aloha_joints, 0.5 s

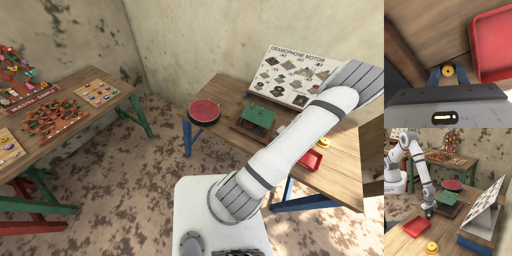R joints 53 45 106 0 29 4, 374 -415 14, 0 1 -100, -84 -54 0, 38. Torso joints 539. Base. Camera -3 147 740, 58 -2 -81, -4 -100 0
[0.925, 0.790, 1.852, 0.005, 0.504, 0.067, 0.34, 0.539, 0.000, 0.000, 0.000]

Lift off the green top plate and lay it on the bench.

[0.924, 0.680, 1.861, 0.005, 0.606, 0.068, 0.34, 0.539, 0.000, 0.000, 0.000]
